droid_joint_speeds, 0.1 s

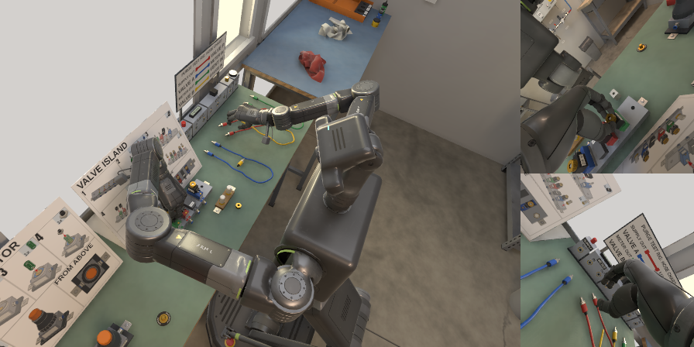R joints 100 91 -125 124 1 -33 70, 449 -399 106, 44 -19 -88, 89 25 39, 28, tips 15 25 125, 24 68 125, 6 68 125, -10 40 66, -22 39 60. L joints 93 9 -105 65 119 -106 -143, 440 66 101, -1 -1 -100, 95 -32 0, 11, tips 15 -33 124, 24 -60 125, 6 -59 125, -10 -43 56, -22 -42 51. Torso joints 290. Base. Camera 92 487 1065, 14 -59 -79, -89 -43 17

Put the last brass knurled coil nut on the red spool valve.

[0.00, -0.01, 0.00, 0.00, 0.00, -0.01, 0.00, 0.71, 0.000, 0.000, 0.000, 0.000, 0.000, 0.000, 0.000, 0.000, 0.000, 0.000, 0.000, 0.000, 0.000, 0.000, 0.000, 0.04, -0.12, -0.05, 0.20, -0.43, -0.16, -0.77, 1.00, 0.001, 0.080, 0.025, 0.010, -0.042, 0.011, 0.000, -0.040, 0.015, 0.000, 0.000, 0.000, 0.000, 0.000, 0.000, 0.000, 0.000, 0.000, 0.00]
